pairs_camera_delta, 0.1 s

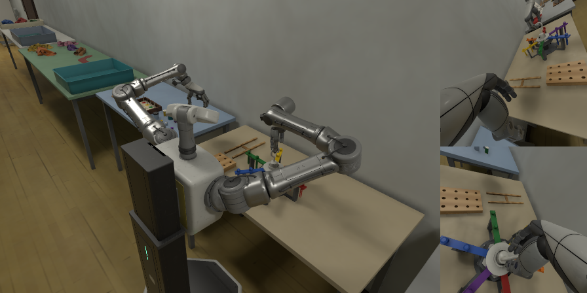R 254 14 1381, -3 97 22, 11 -22 97, 17, tips 16 35 133, 25 67 134, 7 69 134, -11 43 68. L -133 -235 1738, 1 86 52, -98 -8 16, 64, tips 12 -11 134, 25 -90 135, 7 -91 135, -11 -44 71. Base. Camera 952, -1 -85 -52

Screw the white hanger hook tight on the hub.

R: position x=+1 y=-2 z=+1 rotation rx=+0.8 ry=+24.5 rz=+14.5 grip=-3 thumb thumb_x=+0 thumb_y=+2 thumb_z=+0 index index_x=+1 index_y=+0 index_z=+0 middle middle_x=+0 middle_y=-1 middle_z=+0 ring ring_x=+0 ring_y=+0 ring_z=-2 | L: position x=+0 y=+0 z=+0 thumb thumb_x=+0 thumb_y=+0 thumb_z=+0 index index_x=+1 index_y=+0 index_z=+0 middle middle_x=+0 middle_y=+0 middle_z=+0 ring ring_x=+1 ring_y=+0 ring_z=-1 | base forward=+0 left=+0 turn_left=+0.0
